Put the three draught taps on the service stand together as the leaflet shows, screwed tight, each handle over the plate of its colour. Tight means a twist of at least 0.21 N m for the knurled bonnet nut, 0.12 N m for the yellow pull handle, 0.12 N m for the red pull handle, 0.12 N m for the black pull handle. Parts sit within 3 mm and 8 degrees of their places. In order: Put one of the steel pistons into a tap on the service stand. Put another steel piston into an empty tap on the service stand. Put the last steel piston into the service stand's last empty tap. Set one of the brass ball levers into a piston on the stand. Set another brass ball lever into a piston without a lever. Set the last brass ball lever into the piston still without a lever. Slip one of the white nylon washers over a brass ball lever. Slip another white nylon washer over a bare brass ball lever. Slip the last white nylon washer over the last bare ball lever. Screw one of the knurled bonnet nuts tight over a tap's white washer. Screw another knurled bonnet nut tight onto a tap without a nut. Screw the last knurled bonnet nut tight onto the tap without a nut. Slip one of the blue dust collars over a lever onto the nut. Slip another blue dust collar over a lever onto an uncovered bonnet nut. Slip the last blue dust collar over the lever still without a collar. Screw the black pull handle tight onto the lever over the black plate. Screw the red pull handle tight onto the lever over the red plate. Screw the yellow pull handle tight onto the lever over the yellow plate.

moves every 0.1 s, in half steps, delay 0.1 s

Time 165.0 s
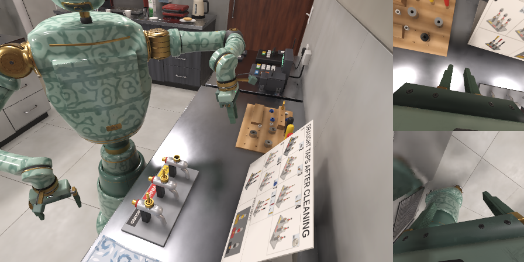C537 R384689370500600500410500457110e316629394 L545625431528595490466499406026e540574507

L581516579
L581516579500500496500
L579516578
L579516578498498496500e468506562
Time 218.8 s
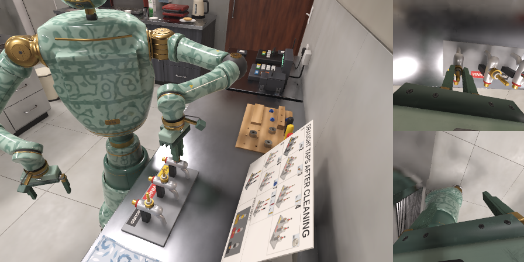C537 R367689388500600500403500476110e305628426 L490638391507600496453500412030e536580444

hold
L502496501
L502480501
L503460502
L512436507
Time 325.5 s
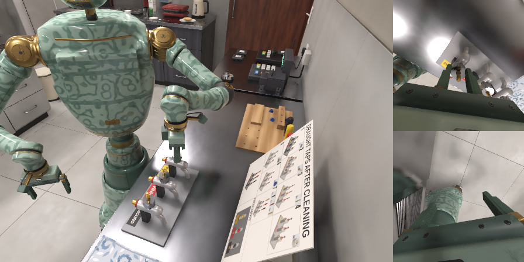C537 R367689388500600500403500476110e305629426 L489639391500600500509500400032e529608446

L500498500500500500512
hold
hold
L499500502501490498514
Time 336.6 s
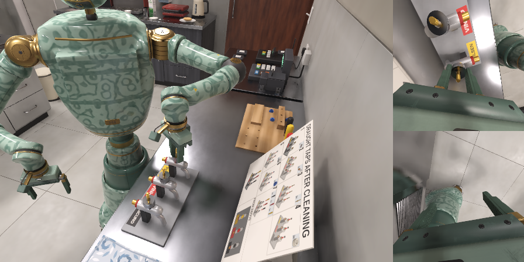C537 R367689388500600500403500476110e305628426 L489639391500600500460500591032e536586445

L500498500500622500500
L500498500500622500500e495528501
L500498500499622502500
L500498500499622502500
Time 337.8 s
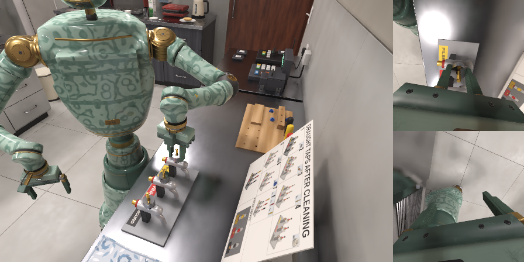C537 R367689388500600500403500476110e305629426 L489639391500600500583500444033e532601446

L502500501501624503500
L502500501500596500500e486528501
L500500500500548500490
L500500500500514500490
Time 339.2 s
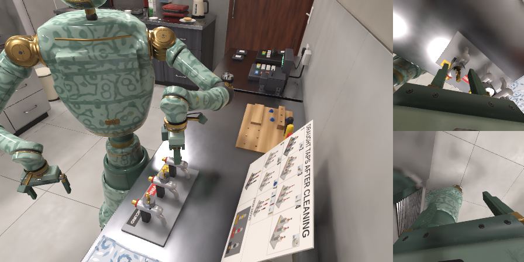C537 R367689388500600500403500476110e305629426 L489638391500600500510500400047e529607446

L506454506500470500500
L513446510500432500500
L517452515500404500500
L519466516503392499500
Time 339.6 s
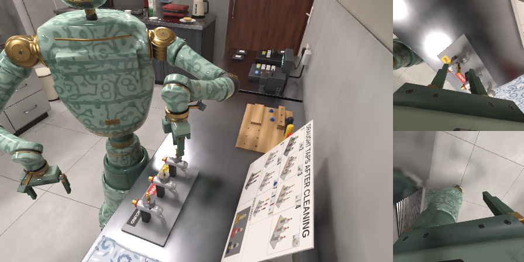C537 R367689388500600500403500476110e305629426 L491629393500600500551500414047e535595447

L519480516502390501500
L519486516500388500500
L519490516501388498500e517472522
L519494516501390498500
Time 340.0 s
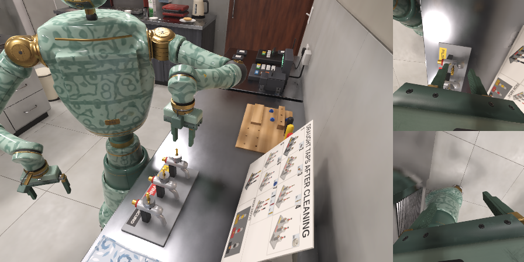C537 R367689388500600500403500476110e305628426 L495625396500600500598500478047e539586451

L519498516500390500500
L519498516500390500500
L519500516502390501500
L519500516500390500500
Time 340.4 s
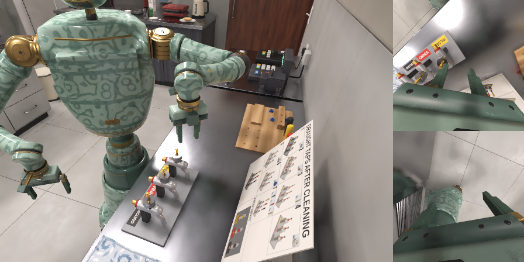C537 R367689388500600500403500476110e305628426 L499625400500600500583500556047e542581456

L519502516501388498484
L518502517501388498500
L519504516502390501500
L519504516500390500500
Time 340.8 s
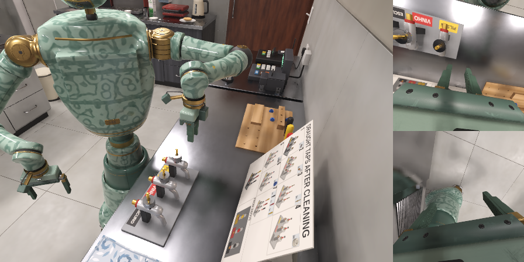C537 R367689388500600500403500476110e305628426 L503626403500600500515500599031e544577462

L519504516501390498500
L519504516501390498500
L519504516500390500500
L519504516500390500500
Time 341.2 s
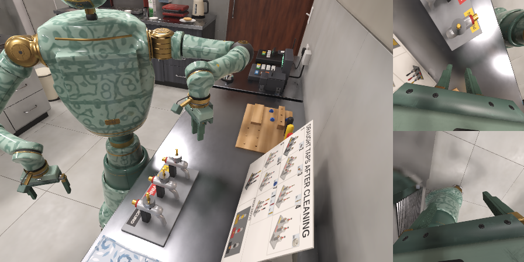C537 R367689388500600500403500476110e305628426 L507627406500600500438500579031e546575467

L519504516500390500500
L519502516500388500500
L518504517502388501500
L518504517502390501500
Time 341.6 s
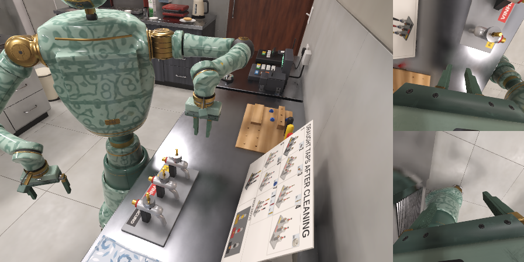C537 R367689388500600500403500476110e305628426 L511628410500600500400500509031e547573472

L513504513501414498500
L508500507501458498500
hold
hold
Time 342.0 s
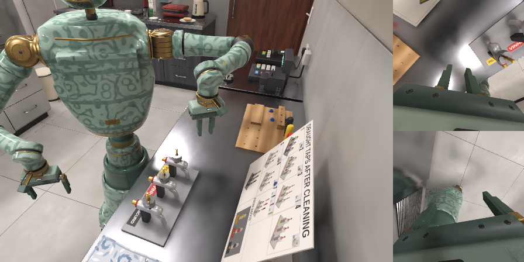C537 R367689388500600500403500476110e305628426 L513628411500600501405501470031e547573474

hold
L506502506500454500500
L513504513500408500500
L519504516500390500500
L524504519500396500500
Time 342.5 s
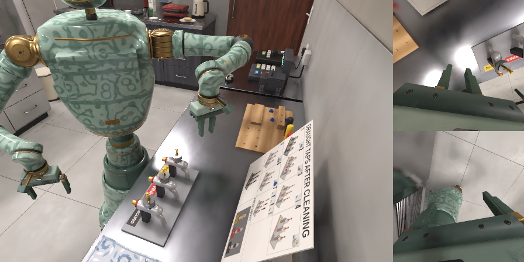C537 R367689388500600500403500476110e305628426 L515629413500600501426501433031e548573477

L539508532498422499500
L556514547500452500500
L571520561500478500500
L580522569501492498500
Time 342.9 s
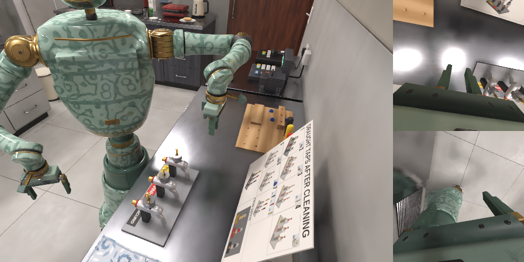C537 R367689388500600500403500476110e305628426 L522631419500600500465500406031e548573486

L584522571
L584520571
L584520571e482510578
L585522572e480512569
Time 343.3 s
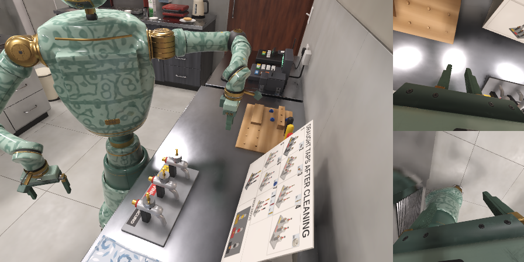C537 R367689388500600500403500476110e305629426 L542636436500600501469501405031e544575509

L585522569e479510562
L585520569e480508553
L584522571e481510544
L584522571e483510536
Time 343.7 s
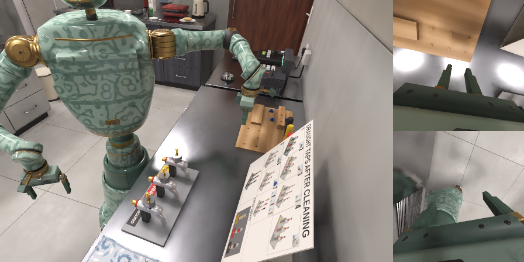C537 R367689388500600500403500476110e305628426 L560641451500600501469501405031e540577521

L585522569e485510529
L586522570e490508520
L585520569e495508513
Re498500499 L585520569e497510505
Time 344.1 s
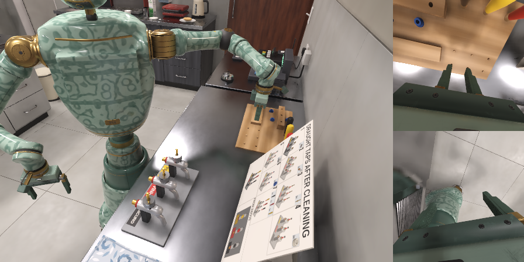C537 R367689388500600500403500476110e305629426 L577646467500600501469501405031e537579525

L585522569499500497500e500510496
L583524568e504512489
L574532560
L560540547
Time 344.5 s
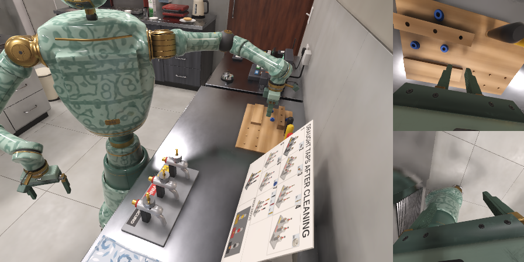C537 R367689388500600499403500476110e305628426 L594651482499600500469500405031e538582522

L537540527
L517532510
L506518501
hold
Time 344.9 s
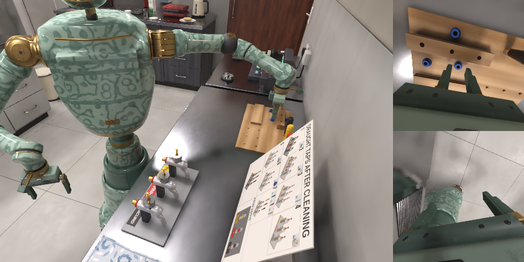C537 R367689388500600500403500476110e305628426 L601659487500600500468500405031e540582518

L500500500501500498500
L500498500
hold
hold
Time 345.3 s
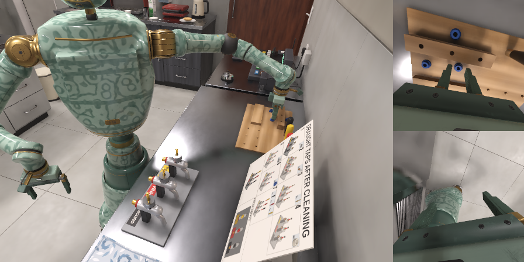C537 R367689388500600500403500476110e305628426 L601660487501600501468501405031e540582519

hold
L498500499
hold
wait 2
L496508502499500502500
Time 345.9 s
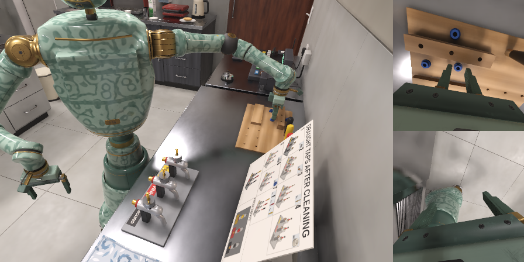C537 R367689388500600500403500476110e305628426 L601660487501600501468501405031e540582519

L496516502
L497518501
L499516502
L500508500
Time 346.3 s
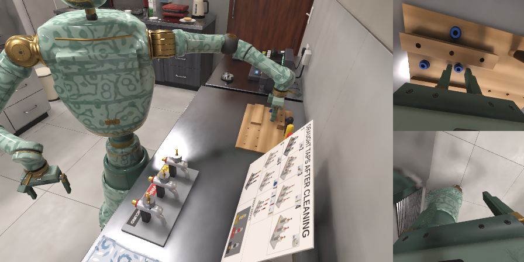C537 R367689388500600500403500476110e305628426 L600663487500600501468500405031e540583518

hold
hold
L498500499500500500480
hold
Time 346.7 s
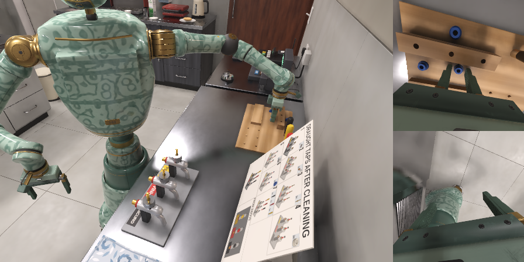C537 R367689388500600500403500476110e305628426 L600664487500600500468500405029e541583517

hold
hold
L500492500500500500495
L500482500
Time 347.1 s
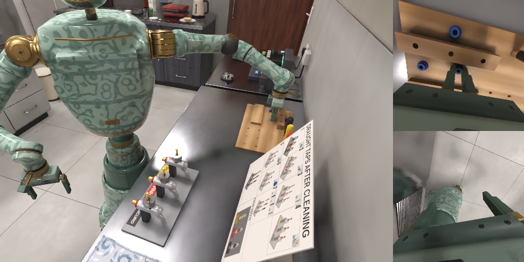C537 R367689388500600500403500476110e305628426 L600663487500600501468500405015e541583518

L499478502
L499478502
L499482502
hold
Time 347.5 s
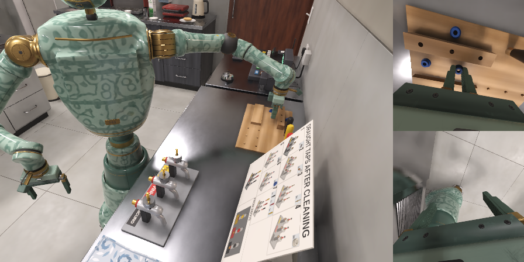C537 R367689388500600500403500476110e305628426 L600659487500600500468500405015e540582519

hold
hold
L488496486
L472492469e493504512
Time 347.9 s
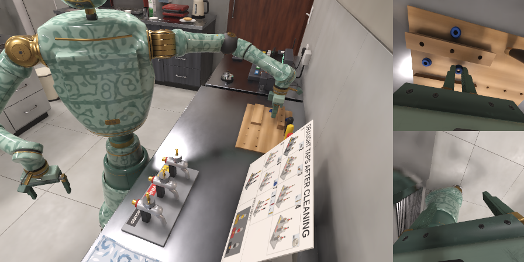C537 R367689388500600500403500476110e305628426 L600658486500600500468500405015e540582520

L451486450e494500515
L435480433499500502500e496494511
L426478425e501490503
L424478420e501494498
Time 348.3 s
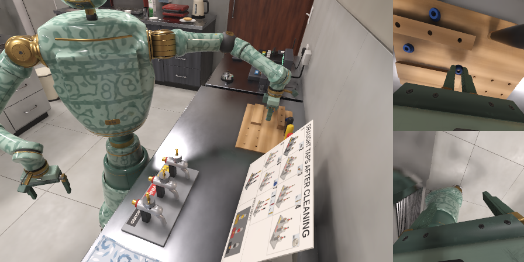C537 R367689388500600499403500476110e305628426 L587655473500600501469501405015e538581522

L423478419
L423476419
L424478420
L424478420
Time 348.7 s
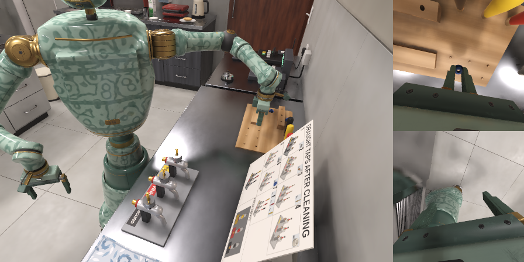C537 R367689388500600500403500476110e305628426 L574651458500600500469501405015e540579520

L424478420
L424478420
L423476419
L423476422
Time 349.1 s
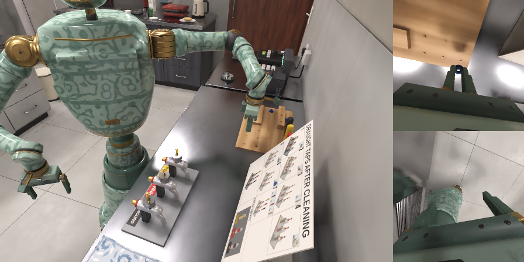C537 R367689388500600500403500476110e305628426 L556645438500600501469501405015e545576508

L425478423
L426478421
L424476420
L423476422e507486414
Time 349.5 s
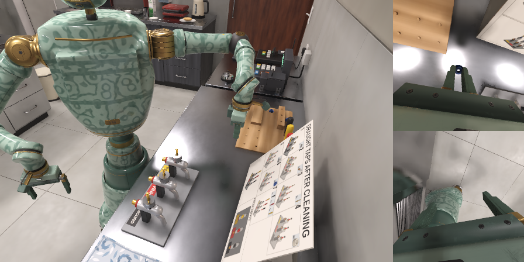C537 R367689388500600499403500476110e305628426 L542641424500600501469500405015e547575496

L423476422e500482409
L426476421e494480405
L426478421e487478404
L426476421
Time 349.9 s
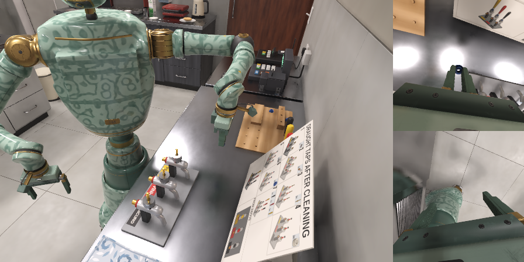C537 R367689388500600500403500476110e305628426 L526636406500600501469501405015e548572477

L425476423
L425476423
L423478422
L426478421
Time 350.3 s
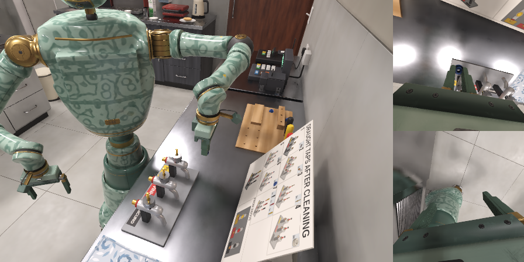C537 R367689388500600499403500476110e305628426 L509631387500600501469501405015e540566451

L426476421
L424476420
L426476421
L426476421
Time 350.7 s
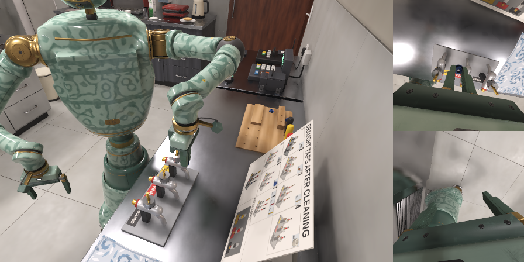C537 R367689388500600499403500476110e305628426 L495627372500600501469501405015e531564437

L425476423
L425478423
L432482427
L442488437
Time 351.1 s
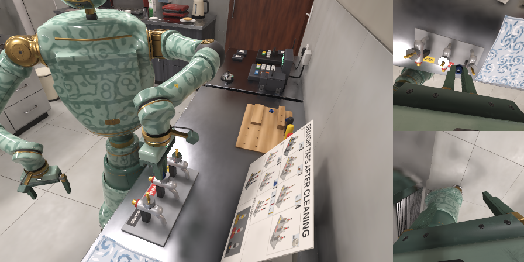C537 R367689388500600500403500476110e305628426 L479622355500600501469501405015e513562421

L460502458
L481514477
L496512491
L501506498
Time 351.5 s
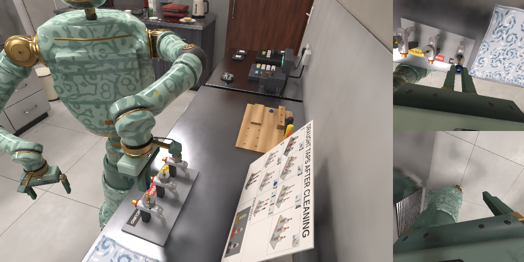C537 R367689388500600500403500476110e305628426 L472623347500600501469500405015e500564414

hold
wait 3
L502498501
hold
L502498501
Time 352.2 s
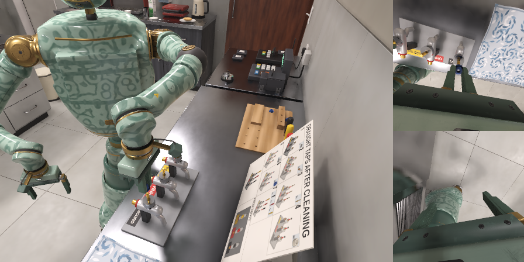C537 R367689388500600500403500476110e305628426 L472624347500600500468500405015e500564413

hold
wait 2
L501510503
L502520501
L502522501
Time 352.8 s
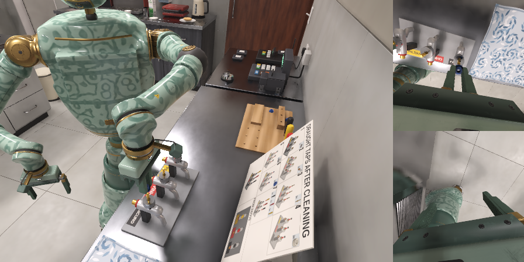C537 R367689388500600500403500476110e305628426 L472626347500600500469500405015e500566413

L500516500
L499514502
L499516502
L500522500
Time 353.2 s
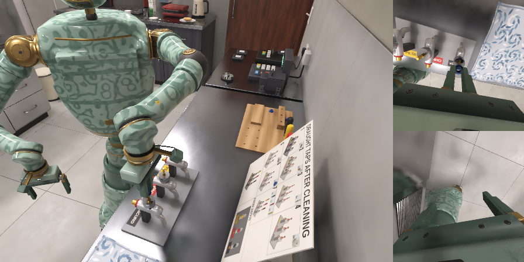C537 R367689388500600499403500476110e305628426 L472629347500600500469500405015e500567413

L500532500500500500500
L500526500
L499516502
L499506502
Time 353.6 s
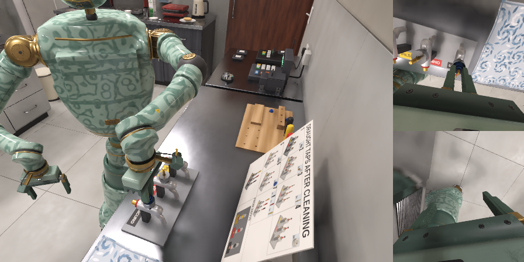C537 R367689388500600500403500476110e305628426 L472634347500600500469500405015e500570413

hold
hold
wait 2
L499498502500500500516
hold
